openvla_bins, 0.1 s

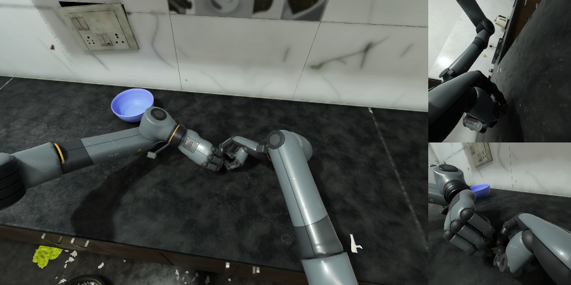R 27 61 666, -65 64 40, -33 -72 62, 0, tips 17 39 107, 24 51 108, 6 45 65, -13 42 58. L 10 65 658, 61 35 71, -61 -36 71, 0, tips 16 -39 123, 24 -54 124, 6 -45 64, -14 -43 56. Camera 584, -1 -60 -80

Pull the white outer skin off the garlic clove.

128 128 127 128 128 128 2 128 128 128 128 128 128 128 128 128 128 128 128 128 128 128 128 128 128 0 128 128 128 128 128 128 128 128 128 128 128 128
